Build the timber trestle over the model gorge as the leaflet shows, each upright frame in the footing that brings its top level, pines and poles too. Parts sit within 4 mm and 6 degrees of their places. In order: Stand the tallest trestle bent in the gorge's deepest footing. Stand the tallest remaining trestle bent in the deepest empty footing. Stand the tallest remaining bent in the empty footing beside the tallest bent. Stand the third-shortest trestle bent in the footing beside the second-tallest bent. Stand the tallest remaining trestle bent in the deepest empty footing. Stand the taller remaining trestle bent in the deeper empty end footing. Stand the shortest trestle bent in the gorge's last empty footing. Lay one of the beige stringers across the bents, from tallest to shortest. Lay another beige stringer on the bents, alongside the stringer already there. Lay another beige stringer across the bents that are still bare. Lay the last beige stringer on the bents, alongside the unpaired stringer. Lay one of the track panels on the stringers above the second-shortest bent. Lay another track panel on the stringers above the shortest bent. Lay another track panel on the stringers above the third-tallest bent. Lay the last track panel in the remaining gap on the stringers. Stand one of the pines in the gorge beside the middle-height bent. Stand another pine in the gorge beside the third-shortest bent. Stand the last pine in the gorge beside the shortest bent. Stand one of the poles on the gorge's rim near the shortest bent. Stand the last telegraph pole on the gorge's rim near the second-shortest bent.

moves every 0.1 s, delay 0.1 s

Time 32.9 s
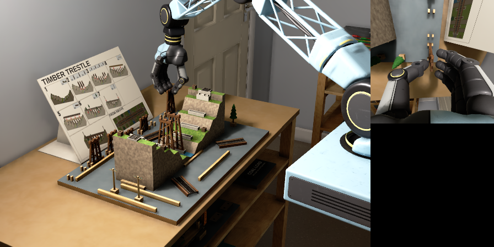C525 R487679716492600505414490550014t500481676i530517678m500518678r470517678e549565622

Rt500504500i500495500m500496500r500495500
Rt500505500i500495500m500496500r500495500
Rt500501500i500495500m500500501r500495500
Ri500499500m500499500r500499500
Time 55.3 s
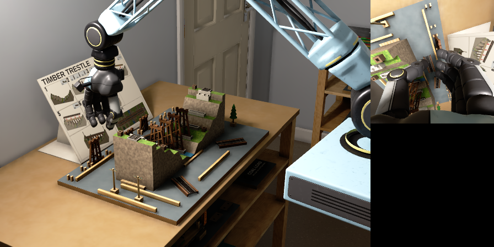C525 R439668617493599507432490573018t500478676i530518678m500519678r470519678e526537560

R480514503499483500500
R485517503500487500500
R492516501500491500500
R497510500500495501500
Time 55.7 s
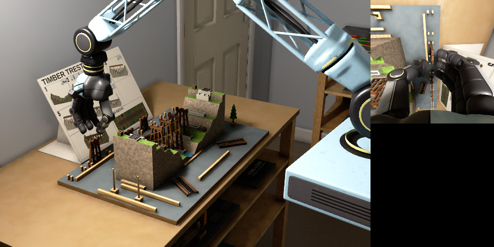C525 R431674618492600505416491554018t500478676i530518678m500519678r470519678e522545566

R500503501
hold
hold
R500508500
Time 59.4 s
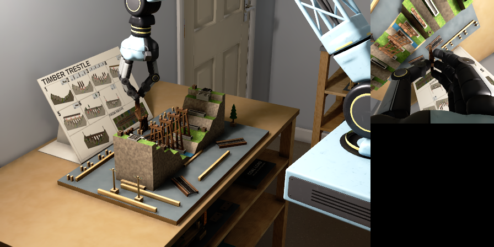C525 R466650636489599497406489469004t500485676i530510678m500513679r470508678e554523581

R530489516499482500500
R531489517499482500500
R532490516499482500500
R533492516500482500500
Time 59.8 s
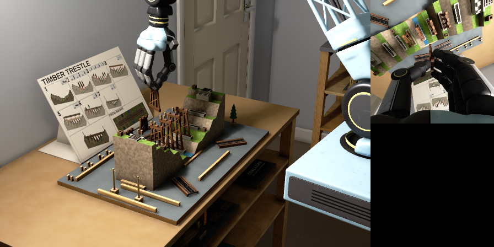C525 R479645643490599494418488444004t500485676i530510678m500513679r470508678e564520586

R534495517500482500500
R537499519499482499500
R537507519499482499500
R533520518500484500500
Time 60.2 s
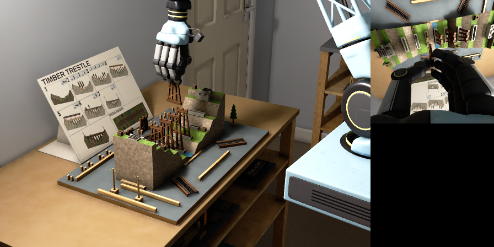C525 R494644651492599491436488424004t500485676i530510678m500513679r470508678e574518590

R527530514500488500500
R518534509500494500500
R510533505
R504528502
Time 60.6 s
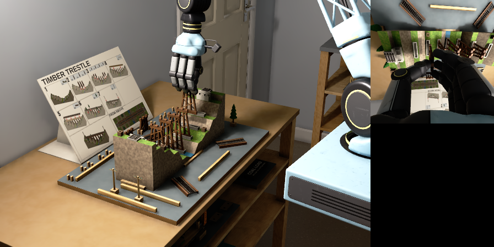C525 R505657656493599490448488415004t500485676i530510678m500513679r470508678e577521597

R501522500
R500512500
hold
hold
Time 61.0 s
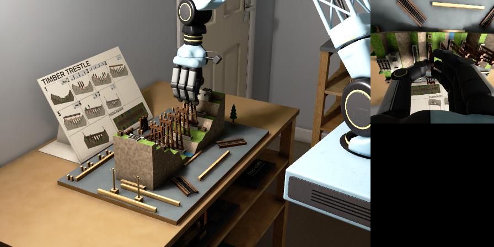C525 R505664657493599490448488415004t500485676i530510678m500513679r470508678e575524601

hold
hold
R500502500501500499500
R499504499
R499504499501500500500
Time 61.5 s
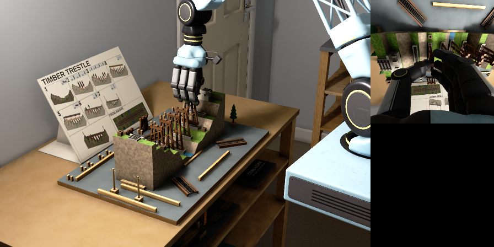C525 R505665657494599491448489415004t500485676i530510678m500513679r470508678e575524601

R500504500
R501504500
R500506500
R500506500
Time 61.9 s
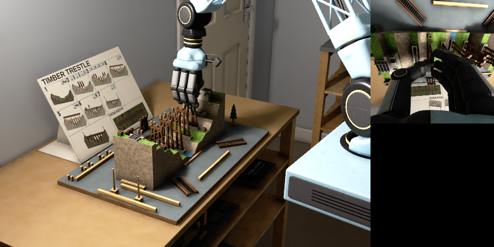C525 R505667657494599492448490415004t500485676i530510678m500513679r470508678e574525601

R500506500
hold
hold
hold
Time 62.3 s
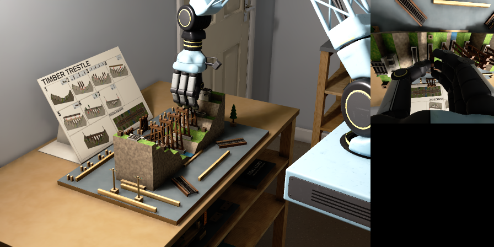C525 R505669657494599492448490415004t500486676i530510678m500513679r470509678e574526602

Rr500501500
Rt500501500i500499500m500499500r500501500
Rt500499500i500501500m500501500
hold
Rt500499500i500502500m500501500r500501500
Rt500498500m500501500r500502500
Rt500496500i500503500m500503500r500504500
Rt500493500i500507500m500506500r500509500
Rt500495499i500507500m500504499
hold
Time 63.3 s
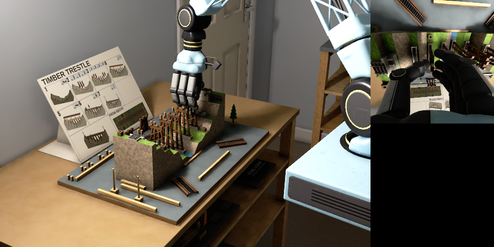C525 R505669657494599492448490415012t500481676i530514678m500517679r470513678e574526602

Rt500499500
hold
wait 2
R500499500
R500493500500501500500
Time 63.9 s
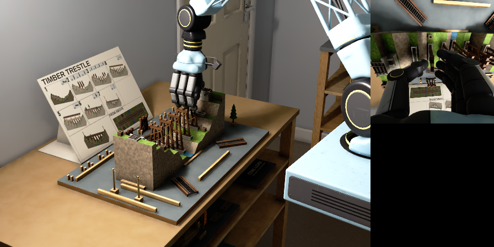C525 R505669657494599492448490415018t500478676i530519678m500519678r470519678e574526602

R499486500500502500500
R496480501500507500500
R492479504500513500500
R486486508500517500500
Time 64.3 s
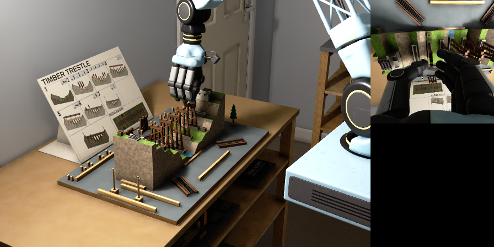C525 R504662657493599492441490420018t500478676i530519678m500519678r470519678e575524600

R481495510500518499500
R480503510500518499500
R480506509500518500500
R482508509501518500500
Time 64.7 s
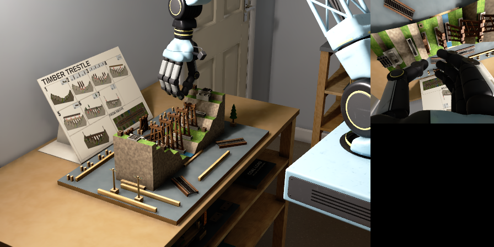C525 R496661661492600494422490438018t500478676i530519678m500519678r470519678e569525598

R483508509501517500500
R483509508500517500500e481509499
R484509508500518500500
R484509507501518500500
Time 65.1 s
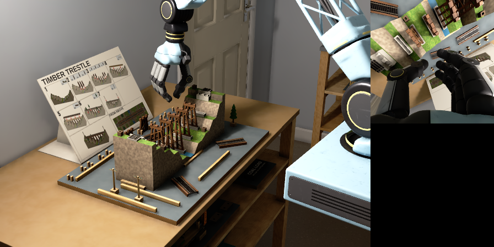C525 R488664665491600496408490461018t500478676i530519678m500519678r470519678e562530599

R485509508501518500500
R485508508501518500500
R484509508501517500500
R483509508500517500500
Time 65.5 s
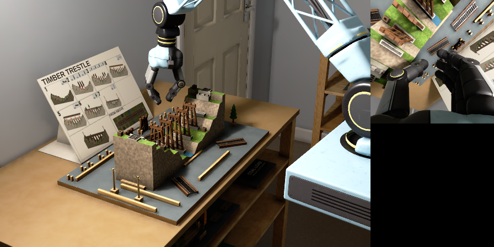C525 R481668668491600499401491488018t500478676i530519678m500519678r470519678e554534599

R484509508500518500500
R484509509501518500500
R483509507501517500500
R482510508501518500500
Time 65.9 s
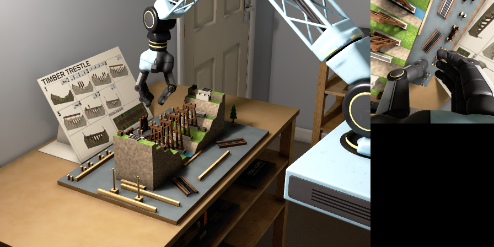C525 R474672672491600501401491515018t500478676i530519678m500519678r470519678e546540599

R482512509500518501500
R483514509500517501500
R485516508501517500500
R489518505501513500500
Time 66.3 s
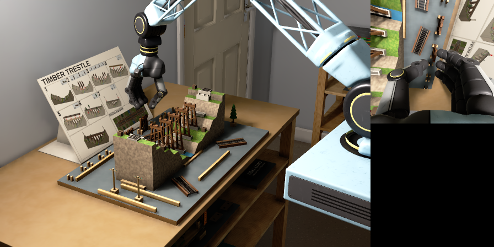C525 R467678676491600503409491540018t500478676i530519678m500519678r470519678e538548599

R494518503501509500500
R499511502
hold
hold
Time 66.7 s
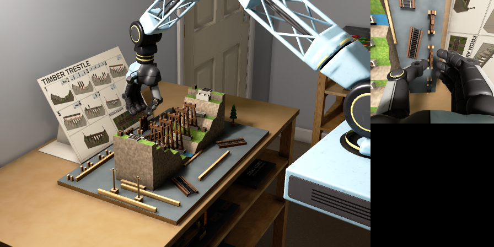C525 R464684677492600505414491550018t500478676i530519678m500519678r470519678e533554599

hold
R500508499
R500515499
R500516499
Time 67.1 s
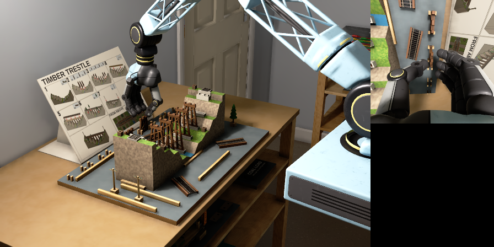C525 R464686677492600505414491550018t500478676i530519678m500519678r470519678e533554599

R500510500500500501500
R500505500
hold
hold
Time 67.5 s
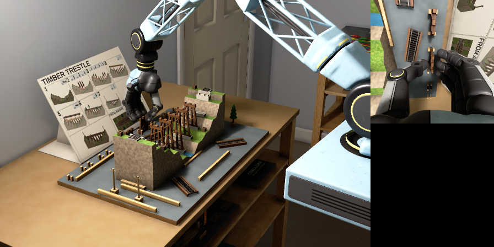C525 R464690677491600505414490550018t500478676i530519678m500519678r470519678e532557600

hold
R501499500t500502500i500498500m500498500r500498500
Rt500506500i500495500m500495500r500495500
Ri500495500r500495500
Rt500506500i500495500m500495500r500495500
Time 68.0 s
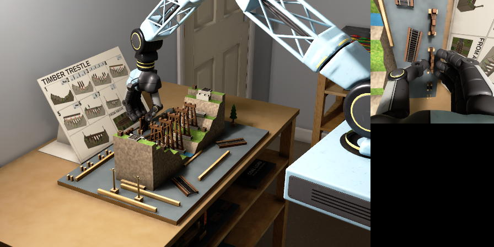C525 R464690677491600505414490550015t500480676i530517678m500518678r470517678e532557600

Rt500506500i500495500m500495500r500495500
Rt500506500i500495500m500495500r500495500
Rt500501500i500494500m500499500r500494500
Rt500502499i500499500m500498499r500499500
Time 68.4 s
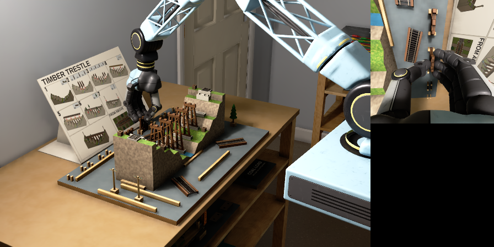C525 R464689677491600505414490550005t500486677i530511678m500514679r470511678e532557600

R500499500t500504498i500500499m500497498r500500499
R500493500
R500485500500501500500t500506498i500499499m500495499r500499499
R502477499500507500500
